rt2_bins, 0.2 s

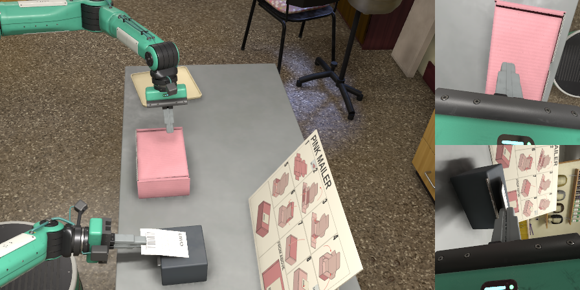R 524 -399 905, 98 -5 -18, 18 -1 98, 0. L 639 -50 956, 5 -30 -95, -99 7 -7, 0. Base. Camera 512 -1129 1847, 18 73 -66, 98 -20 5

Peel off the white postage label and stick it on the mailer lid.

0 125 140 140 128 127 128 255 128 128 128 128 128 128 255 128 128 128
